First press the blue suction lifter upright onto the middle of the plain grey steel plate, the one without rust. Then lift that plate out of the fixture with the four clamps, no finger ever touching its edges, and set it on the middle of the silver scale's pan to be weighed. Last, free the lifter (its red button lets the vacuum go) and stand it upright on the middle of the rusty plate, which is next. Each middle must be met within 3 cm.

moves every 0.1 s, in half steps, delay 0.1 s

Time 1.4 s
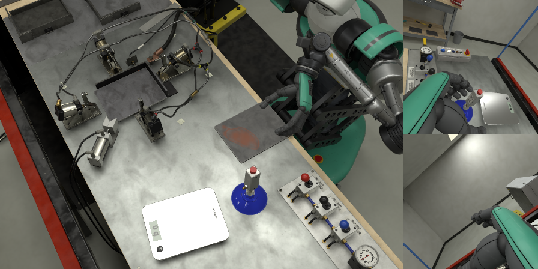C557 R500691503495511401402480502096t515488623i521606624m504606625r487607622l472604602e500764585 L539739415422555470457487589068t515494625i521411625m504411625r488410622l472408608e628750412

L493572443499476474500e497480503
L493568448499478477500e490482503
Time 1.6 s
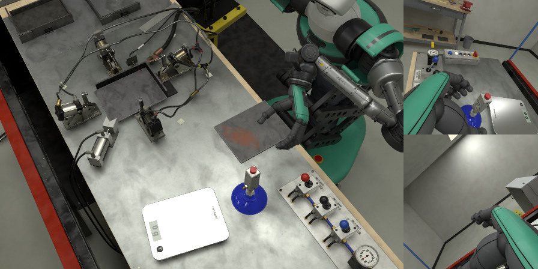C557 R500691503495511401402480502096t515488623i521606624m504606625r487607622l472604602e500764585 L538747408430562463448492585070t515495625i521411625m504411625r488410622l472408608e628748412

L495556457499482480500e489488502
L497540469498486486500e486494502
